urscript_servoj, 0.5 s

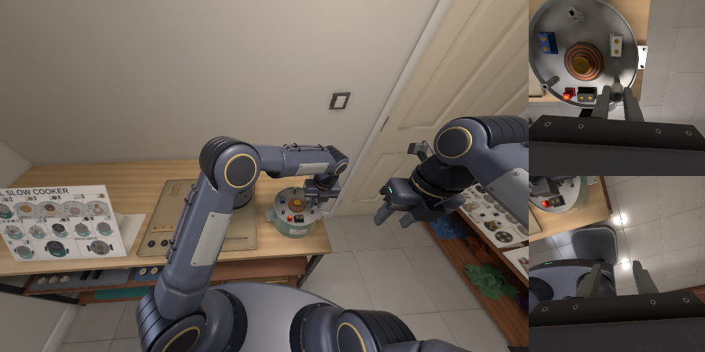R joints -6 -15 5 106 -18 92 11, 282 -264 1222, 0 0 -100, 0 -100 0, 48. L joints -39 57 8 72 -23 68 60, 443 -143 1028, 0 0 -100, 8 -100 0, 19. Torso joints 580. Base. Camera 51 7 1593, 67 8 -74, 11 -99 0
servoj([-0.1029, -0.2574, 0.0916, 1.8582, -0.3194, 1.6070, 0.1903]) # right
rq_move(145) # right
servoj([-0.6812, 0.9873, 0.1427, 1.2498, -0.3959, 1.1924, 1.0532]) # left
rq_move(210) # left
set_torso([0.580])
set_base([0.000, 0.000, 0.0000])

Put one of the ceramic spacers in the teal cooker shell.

servoj([-0.6733, 1.0227, 0.1311, 1.2792, -0.4050, 1.1267, 1.0613]) # left
rq_move(232) # left
